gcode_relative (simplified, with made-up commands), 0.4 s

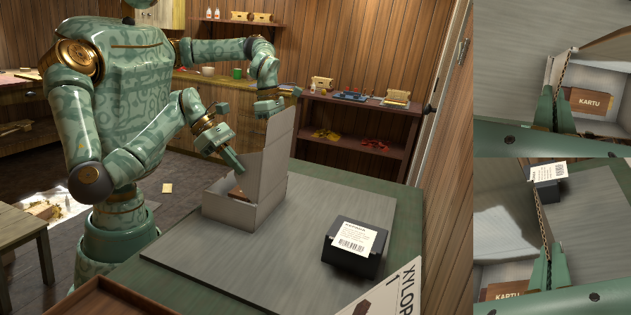R 502 -165 178, 76 -6 -64, -7 -100 0, 2. L 530 53 194, 26 -5 -97, -17 -99 0, 2. Base. Camera 744 -919 519, -30 88 -37, 94 34 7

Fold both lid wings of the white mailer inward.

T1 G91 G1 X-13.9 Y6.9 Z-10.2 A0.2 B-10.0 C-5.8 S4.4
T2 G91 G1 X-18.4 Y-2.7 Z-11.5 A-1.8 B-9.2 C5.7 S4.7
